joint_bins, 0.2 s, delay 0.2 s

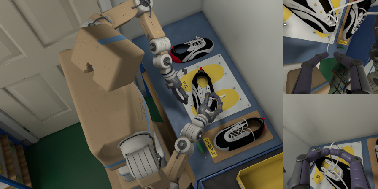R joints 2 17 -42 106 6 -23 142, 446 -47 184, 81 52 -28, 29 -75 -59, 0, tips 0 -8 130, 0 5 132. L joints 72 30 -115 113 -19 -23 -98, 304 27 122, 15 -63 -76, 32 -70 64, 12, tips 0 15 145, 0 -13 145. Torso joints 620. Base. Camera 51 -580 1660, 5 43 -90, 92 -37 -12

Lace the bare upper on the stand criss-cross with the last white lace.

139 118 128 104 122 134 131 0 128 130 127 128 126 127 129 124 131 83 115 182 133 41 128 128 128 128 128 128 128 128 128 128
